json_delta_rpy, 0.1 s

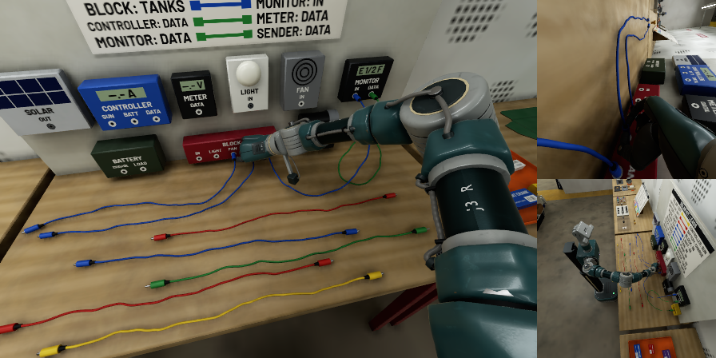R 727 -86 32, 73 2 -68, -2 100 0, 3, tips 18 34 106, 20 58 108, 7 45 63, -10 43 56, -22 42 51. Base. Head -12 45. Camera 134 -20 522, 69 -15 -71, -21 -98 0

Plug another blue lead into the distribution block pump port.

{"arm": {"position": {"x": 2.5, "y": 0.6, "z": -0.3}, "grip": 0.00}}
